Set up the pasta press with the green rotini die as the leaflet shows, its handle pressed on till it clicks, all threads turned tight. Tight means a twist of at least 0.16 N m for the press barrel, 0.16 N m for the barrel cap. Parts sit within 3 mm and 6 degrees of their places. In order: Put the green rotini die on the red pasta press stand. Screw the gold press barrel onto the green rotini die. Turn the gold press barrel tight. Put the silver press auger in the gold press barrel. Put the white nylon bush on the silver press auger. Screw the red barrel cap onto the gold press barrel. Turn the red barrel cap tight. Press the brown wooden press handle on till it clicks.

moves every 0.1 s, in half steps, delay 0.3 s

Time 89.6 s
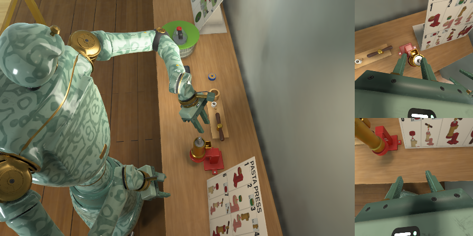C559 R492761329556582513523500403060e429726257 L529734382540588475461491408037e483700464

L525566592513422516500
L526566590515422510500
L526566590517424505500
L524564590520424499500
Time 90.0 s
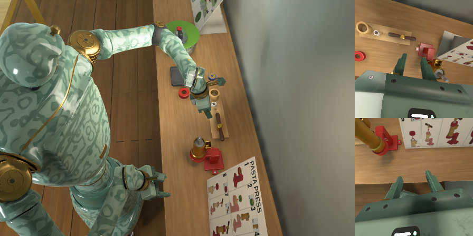C559 R492761329556582513523500403060e429726257 L535745403529596500518494402037e482699466

L525562588520424493500
L525562588523426490500
L524564590525428486500
L525562588526430483500
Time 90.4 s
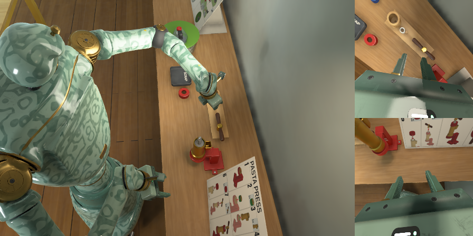C559 R492761329556582513523500403060e429726257 L541760423519595526568506427037e484701462

L521562577525440480500
L517560561521452480500
L508554538514472486500
L503540514507488492500
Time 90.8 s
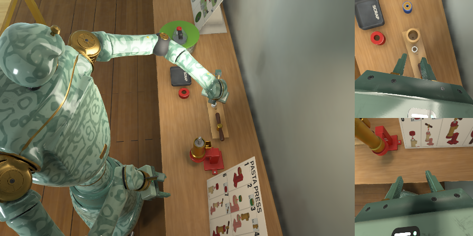C559 R492761329556582513523500403060e429726257 L547773441508587549596506474037e486707454

L499522502
L500508500
hold
hold
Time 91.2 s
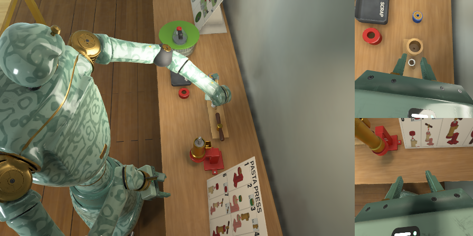C559 R492761329556582513523500403060e429726257 L549783448504582558600500493037e487711447

hold
L500514500
L500530500
L500540500
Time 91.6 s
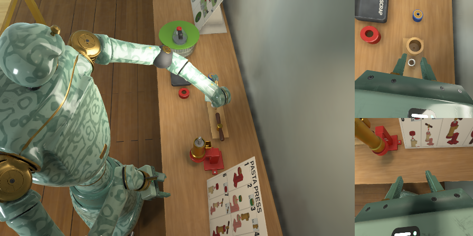C559 R492761329556582513523500403060e429726257 L549784448505582558600500492037e487711447

L498544499
L498540499
L498532499
L500516500
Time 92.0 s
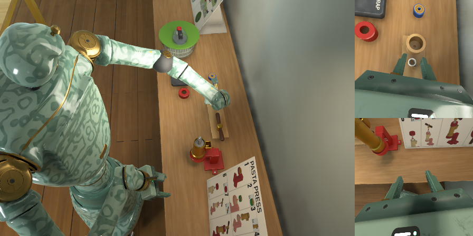C559 R492761329556582513523500403060e429726257 L549792448504582558600500492037e486715441

hold
hold
hold
L500498500500500500463
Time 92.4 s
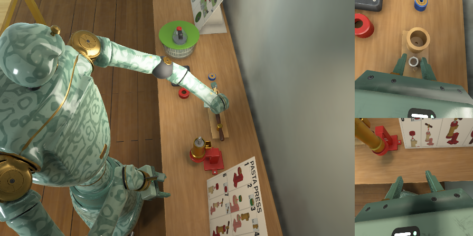C559 R492761329556582513523500403060e429726257 L549796448505582558600500492037e486717438

hold
hold
hold
L500490500
L500474500
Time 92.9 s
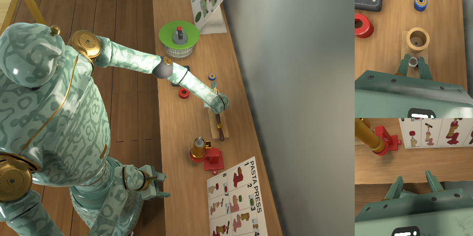C559 R492761329556582513523500403060e429726257 L549796448505582558600500492024e486717438

L498454495499504502500
L493436484496510505500
L487428467490524509500
L477430444484540513500
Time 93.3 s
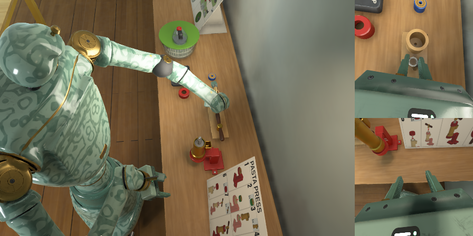C559 R492761329556582513523500403060e429726257 L549793448505582558600500492024e486715443

L471438428481552516500
L468442418481558516500
L467444416482562512500
L468444414484564509500
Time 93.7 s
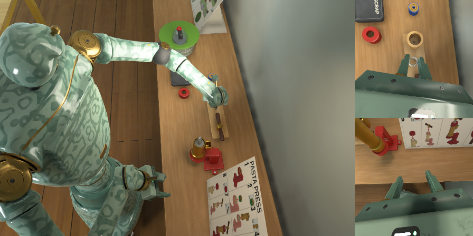C559 R492761329556582513523500403060e429726257 L546778439512587548595504469024e484709456

L468444414484564507500
L468444414486566503500
L468444414487566499500
L467442411489566496500
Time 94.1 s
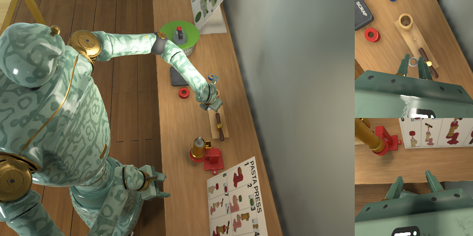C559 R492761329556582513523500403060e429726257 L539766421523593529571504430024e482705462

L466440413493566491500
L466440413494566487500
L467440411495566485500
L468440414497564481500
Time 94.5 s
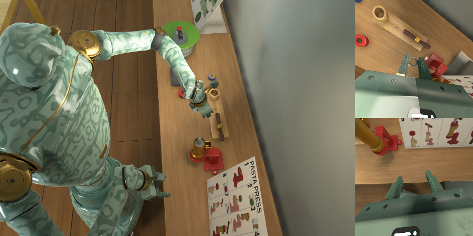C559 R492761329556582513523500403060e429726257 L532753403535593508530497405024e482702464

L470442419500558478500
L470446423501554477500
L475460438501542481500
L484478459500528485500
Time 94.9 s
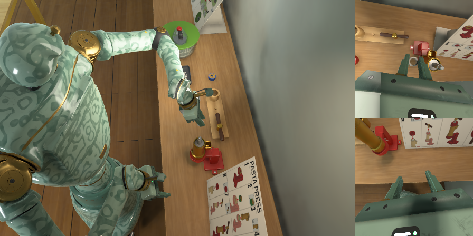C559 R492761329556582513523500403060e429726257 L525740384545588486481494402024e484701461

L492492477499516491500
L495498491
hold
L500500500500500500500
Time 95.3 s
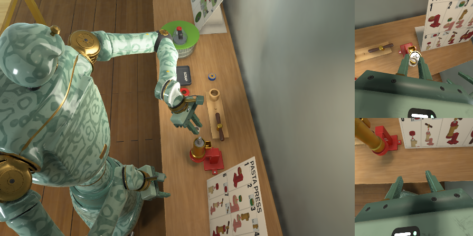C559 R492761329556582513523500403060e429726257 L521733373551582474455500411024e486702458

L500500500
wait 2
L507502492
L517506485
L520508482
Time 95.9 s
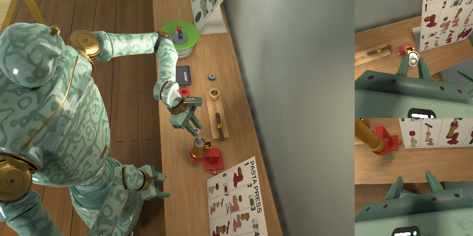C559 R492761329556582513523500403060e429726257 L520733372551582473454500411024e486702458

L517508485
L510516491
L503526497
L500536500
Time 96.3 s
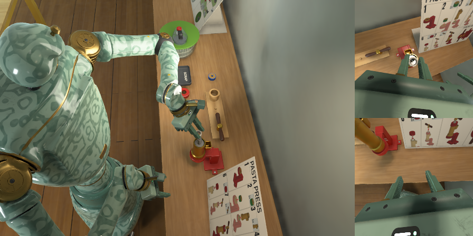C559 R492761329556582513523500403060e429726257 L524735369551582473454500411024e487703454

L499542502
L497540501
L497536501
L498530499
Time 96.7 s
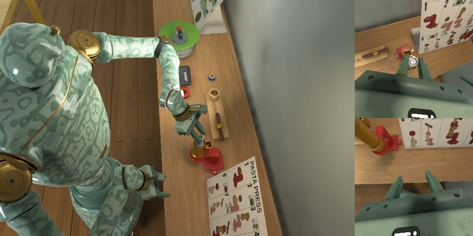C559 R492761329556582513523500403060e429726257 L525741368551582473454500411024e486707454

L500522500
L499512502
hold
hold
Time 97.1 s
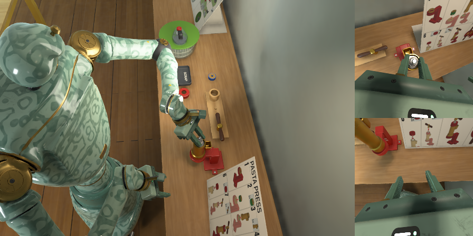C559 R492761329556582513523500403060e429726257 L525749368551582473454500411024e484710454

hold
L500508500502500501540
L500508500502500501540
L500508500501500503540
L500498500500500500527
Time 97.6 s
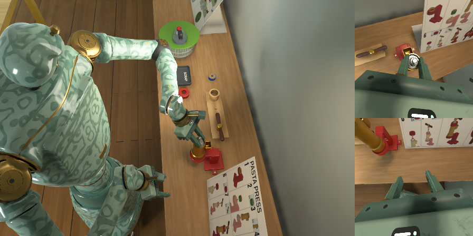C559 R491761329556582513523500403060e429726257 L525749368552581473454500411024e484710455

L500496500500500500500
hold
L500498500
hold
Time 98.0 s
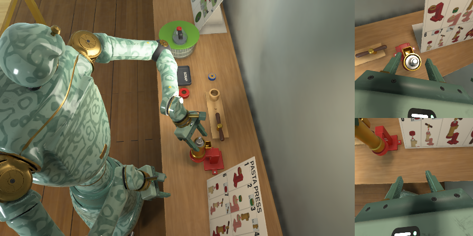C559 R492761329556582513523500403060e429726257 L525750368551581473454500411064e484710454

hold
hold
L498490499
L500474500
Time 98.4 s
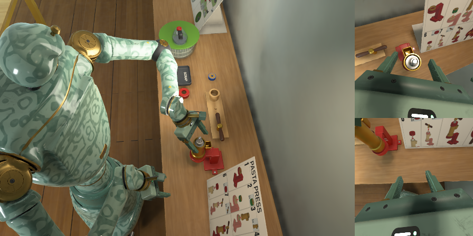C559 R492761329556582513523500403060e429726257 L525750368551582473454500411080e484710454

L498450506499498502500
L497430514496492505500
L496434537488478513500
L492458572482458523500
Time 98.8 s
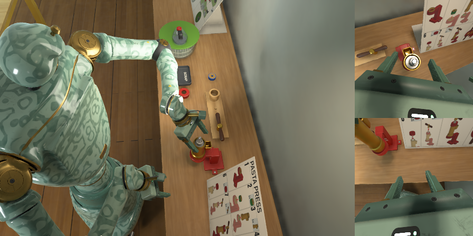C559 R492761329556582513523500403060e429726257 L525746369551582473454500411080e485708455

L489484597477442530500
L487504602474436533500
L486520600474434533500
L487534596478434532500
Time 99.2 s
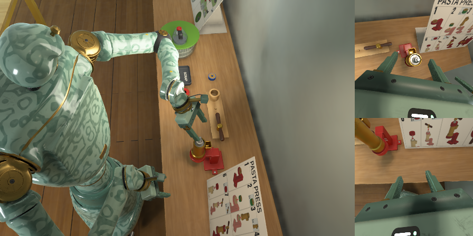C559 R492761329556582513523500403060e429726257 L524734379547585476475486404080e482700465

L487546592482432529500
L487556592482430529500
L488560590484432528500
L488558590487432527500
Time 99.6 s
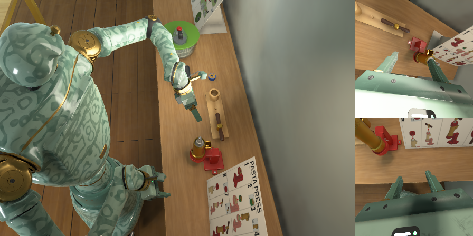C559 R492761329556582513523500403060e429726257 L521740400537591480528469409080e471696479

L486558587488430525500
L486560587490428524500
L486558587493428523500
L488558590494428521500
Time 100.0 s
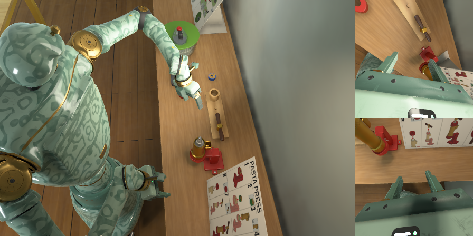C559 R492761329556582513523500403060e429726257 L518752419527595486575470441080e461693488

L488558588496428520500
L486558587498428521500
L486556587499428519500
L488556588502426516500
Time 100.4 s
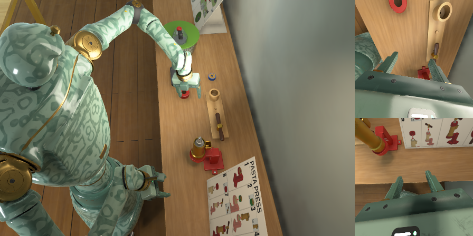C559 R492761329556582513523500403060e429726257 L516766439516598492598483491080e456691491

L487558581505432515500
L488560568506444513500
L493554549503460508500
L497544525503480503500
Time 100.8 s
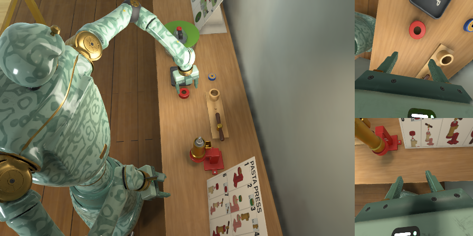C559 R492761329556582513523500403060e429726257 L513778457505600497590496544080e454692492

L498530506502494501500
hold
hold
hold
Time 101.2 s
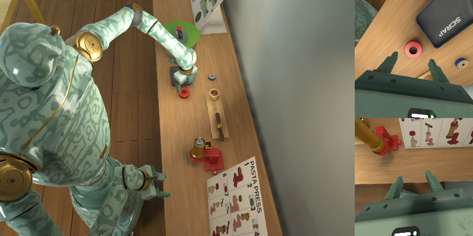C559 R492761329556582513523500403060e429726257 L512789466500600500576500565080e455696490

hold
hold
L497512501
L493526501
L493538501
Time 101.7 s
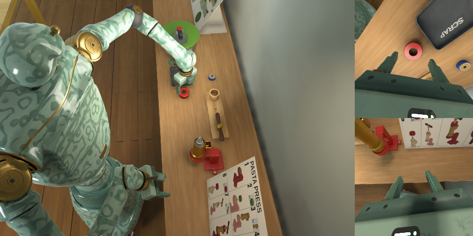C559 R492761329556582513523500403060e429726257 L512790466500600500576500565080e455696490

L493542501500498500500
L496538500
L498526499
L500514500
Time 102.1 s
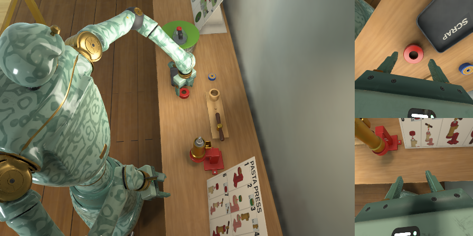C559 R492761329556582513523500403060e429726257 L511796466500600500576500565080e456700488

L499504502
hold
hold
hold
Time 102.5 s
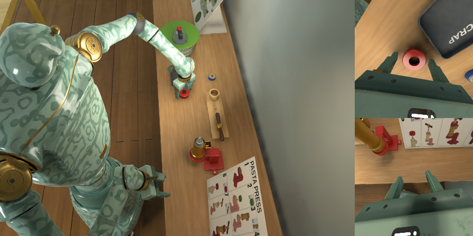C559 R492761329556582513523500403060e429726257 L510801466500600500575500566080e457702487

L500498500500500500460
L500498500500500500460
L500500500500500500460
L500500500500500500490
L499488497500500500490
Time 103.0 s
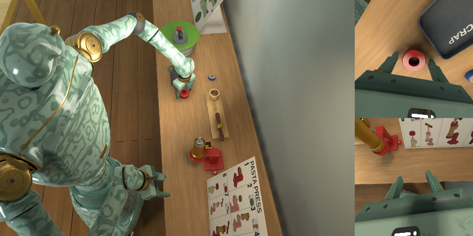C559 R492761329556582513523500403060e429726257 L510801466500600500575500566057e457702487

L499470497500500500490
L503448488500498500500
L505428472500492500500
L509422452500486500500
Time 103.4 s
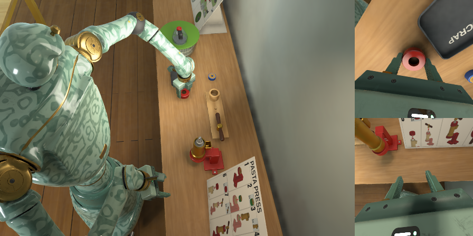C559 R492761329556582513523500403060e429726257 L510800466500600500575500566057e456701488

L511424429500482500500
L514428417500480500500
L514428413499478502500
L513430415499478502500e536498480
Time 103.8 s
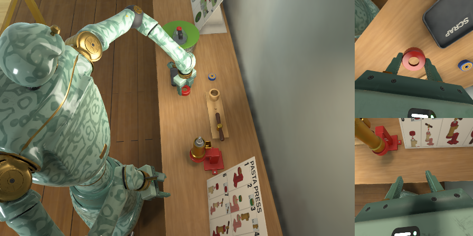C559 R492761329556582513523500403060e429726257 L512785458500600500571499571057e457695490

L514428413498478499500
L515430413500478500500
L515428413500478500500
L515428413500478500500
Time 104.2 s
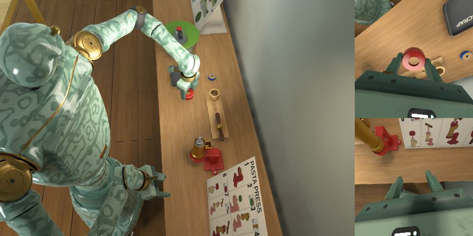C559 R492761329556582513523500403060e429726257 L515770440500600500558499581057e463695486

L513430415499478502500
L513430415499478502500
L513430415498478499500
L514432413498478499500
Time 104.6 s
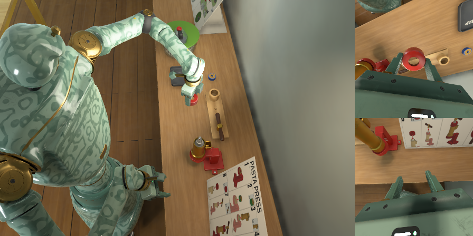C559 R492761329556582513523500403060e429726257 L518754422500600500544499590057e474695477

L514436411500478500500
L514448406500476500500
L516464396498476499500
L516480396498478499500
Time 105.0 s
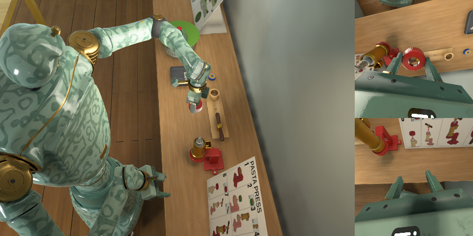C559 R492761329556582513523500403060e429726257 L521740403500600500529500596057e486690464

L516494401498480499500
L511504418498484499500
L507512445499490497500
L503512471499494497500
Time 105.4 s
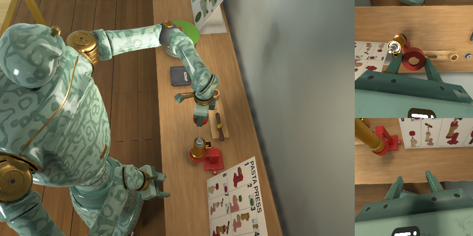C559 R492761329556582513523500403060e429726257 L525733382500600500512500599057e496685445

hold
hold
hold
L500500500
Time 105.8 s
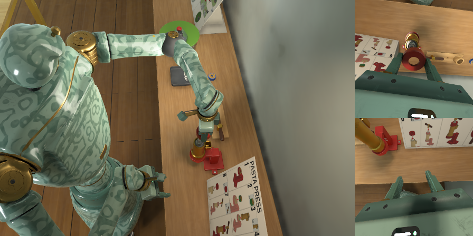C559 R492761329556582513523500403060e429726257 L526735371500600500505500600057e497686438

hold
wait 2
L493502497
L488506493
L484508491
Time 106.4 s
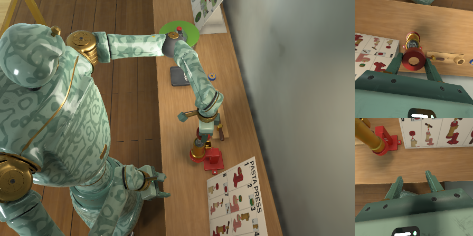C559 R492761329556582513523500403060e429726257 L526735371500600500505500600057e497686438

L486508492
L491516496e497518497
L496526499
L500536500
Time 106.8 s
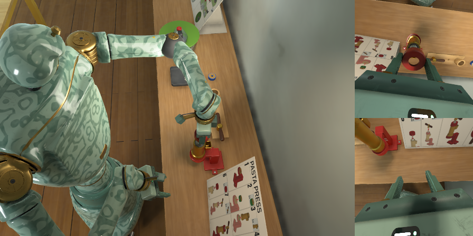C559 R492761329556582513523500403060e429726257 L524737370500600500505500600057e497687437

L500542500
L499540502
L497536501
L498528499
